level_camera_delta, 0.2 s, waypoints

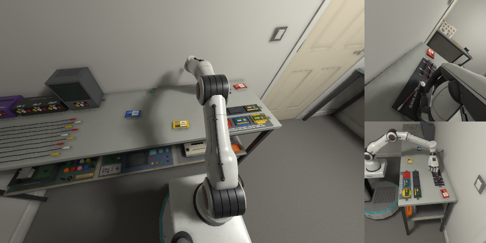R 199 626 795, 3 100 0, 99 -3 16, 2, tips 25 48 154, 26 82 157, 9 61 96, -14 58 86, -30 57 78. Base. Camera 636, 0 78 63, 100 0 0

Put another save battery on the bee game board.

R502487499500500500498t501505498i501495498m500501495r499501495l500501497 B500500500
